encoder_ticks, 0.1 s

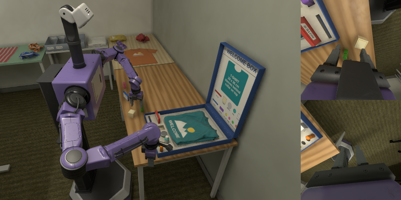R joints 54 76 115 117 46 102 13, 430 -335 202, 0 0 -100, -10 -99 0, 30. L joints 54 73 94 134 33 90 113, 323 232 122, 0 0 -100, -96 27 0, 63. Torso joints 816. Base. Camera 428 -966 1056, 0 80 -59, 100 0 0
2662,2918,3360,3378,2575,3213,2198,30,2658,2873,3116,3575,2429,3076,3331,63,816,0,0,2048

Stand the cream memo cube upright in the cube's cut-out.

2663,2917,3360,3378,2574,3213,2198,30,2636,2937,3077,3633,2394,3032,3286,63,816,0,0,2048
